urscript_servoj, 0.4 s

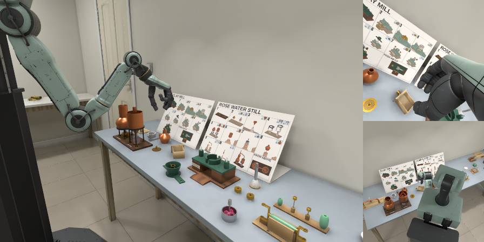R joints -24 17 125 5 -103 -5, 542 243 269, 3 2 -100, 85 52 3, 30, tips 20 32 149, 31 81 150, 8 81 150, -13 48 80. Torso joints 674. Base. Camera 740 -779 486, -9 96 -27, 100 9 -1
servoj([-0.4114, 0.2906, 2.1833, 0.0921, -1.7985, -0.0854])
rq_move(189)
set_thumb([0.020, 0.032, 0.149])
set_index([0.031, 0.081, 0.150])
set_middle([0.008, 0.081, 0.150])
set_ring([-0.013, 0.048, 0.080])
set_torso([0.674])
set_base([0.000, 0.000, 0.0000])

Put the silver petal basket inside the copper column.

servoj([-0.2356, 0.3046, 2.1021, 0.0853, -1.7134, -0.0933])
rq_move(188)
set_middle([0.008, 0.080, 0.150])
